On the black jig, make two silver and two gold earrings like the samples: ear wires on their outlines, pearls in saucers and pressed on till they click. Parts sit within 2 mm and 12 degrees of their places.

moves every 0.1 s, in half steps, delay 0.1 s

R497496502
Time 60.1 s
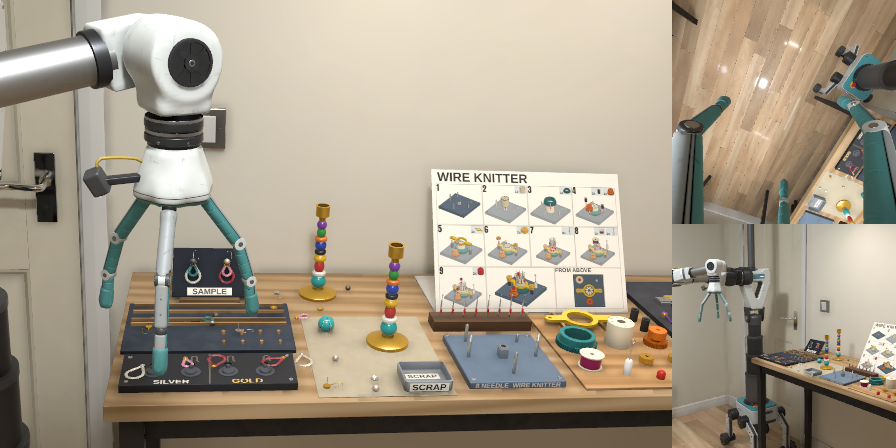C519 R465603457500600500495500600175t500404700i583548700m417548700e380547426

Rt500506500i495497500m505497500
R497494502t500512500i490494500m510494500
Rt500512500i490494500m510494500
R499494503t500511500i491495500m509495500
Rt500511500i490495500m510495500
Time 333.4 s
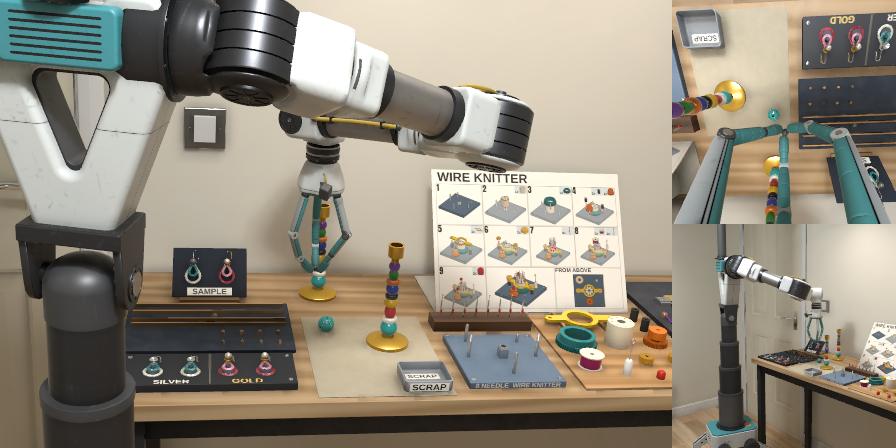C519 R501645601500600501407500538009t500491699i510506699m490506699e560561532

R387520400498450501500
R386528403498452501500
R388540402498456501500
R388548402498460501500
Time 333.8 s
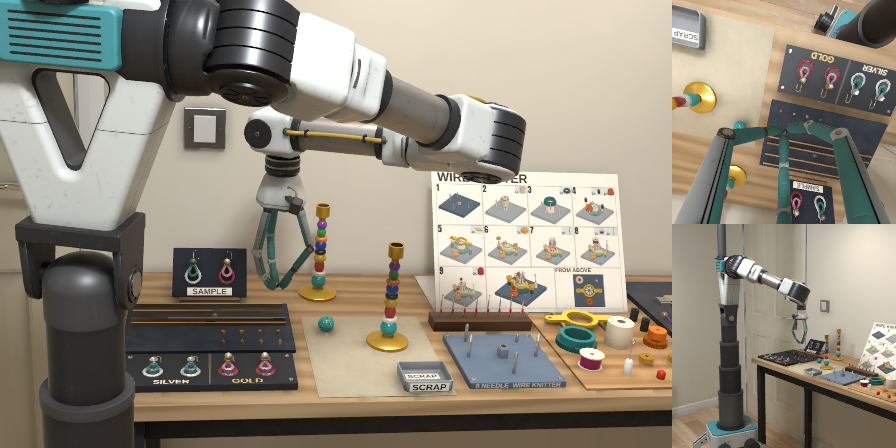C519 R484648586500600500401500512009t500491699i510506699m490506699e558566533

R389556403500462500500
R391560404500466500500e449562519
R397564413500480500500
R405562424500496500500
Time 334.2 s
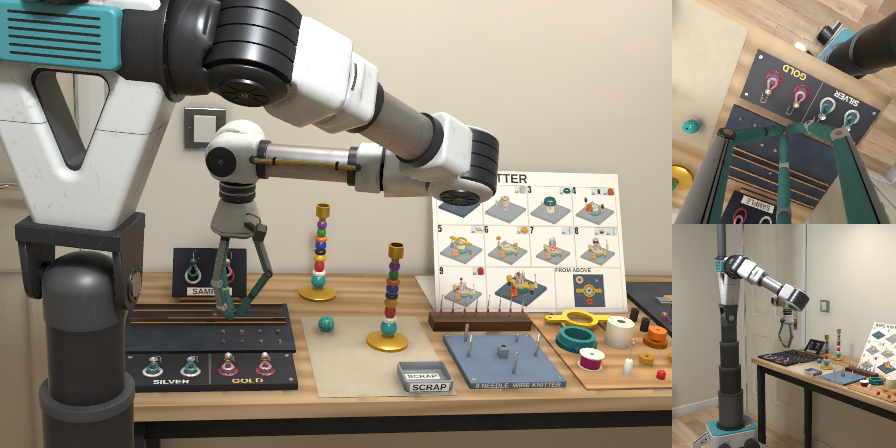C519 R467656570500600500400500491009t500491699i510506699m490506699e551576537

R428556445500512500500
R451542464501522502500
R474526483501520502500
hold
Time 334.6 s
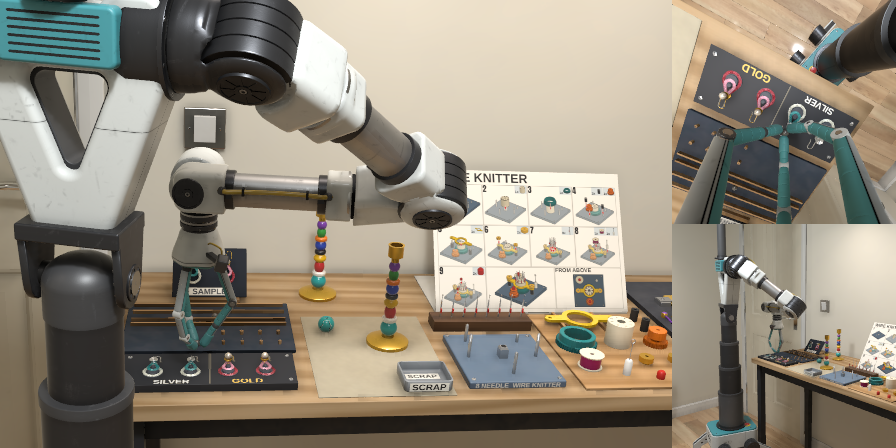C519 R454665561500600500400500493009t500491699i510506699m490506699e542586538

R493504497
hold
hold
hold
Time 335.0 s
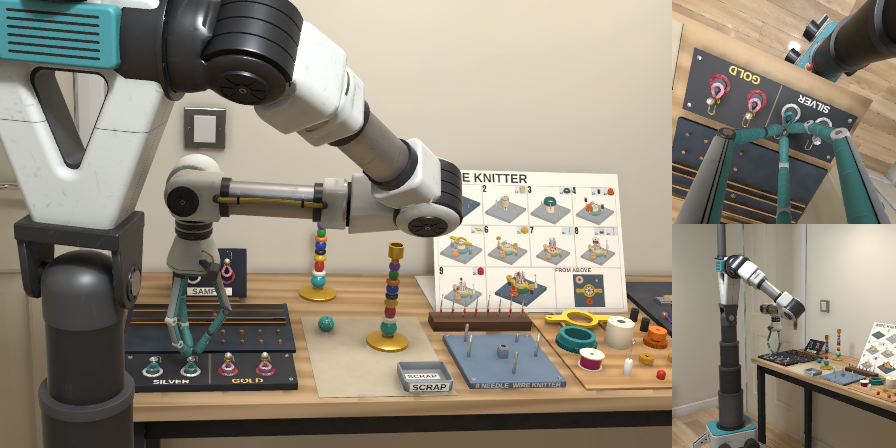C519 R453667560500600500400500498009t500491699i510506699m490506699e541587537

Ri497499500m503498499
hold
hold
hold
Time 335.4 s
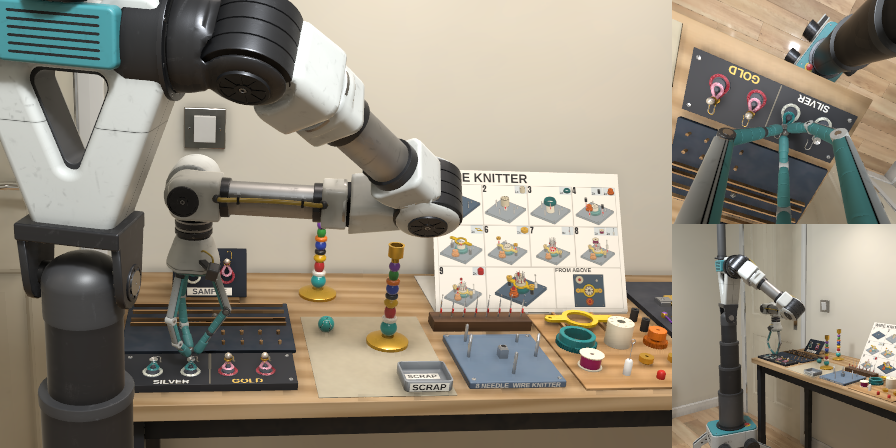C519 R453667560500600500400500498009t500491699i510506700m490505699e541587537

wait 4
R497502499t500503499i495497498m505498498
R498506501i495496497m506497498
R498510501
R499514498i495497498
